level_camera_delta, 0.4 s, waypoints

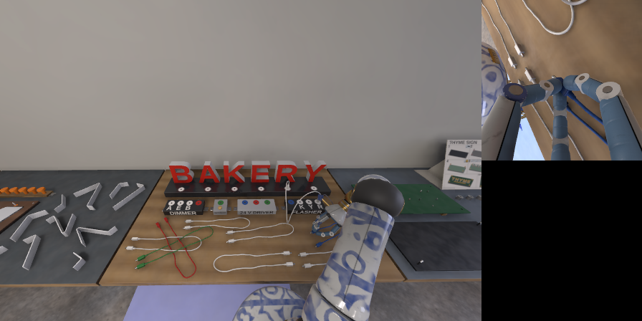R 338 668 408, -65 74 -19, 71 68 20, 6, tips 0 -9 144, 12 4 145, -12 4 145. Base. Camera 716, 0 58 82, 100 0 0

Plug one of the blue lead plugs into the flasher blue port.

R500483500500500500494t500500500i491499496m510499496 B500500500
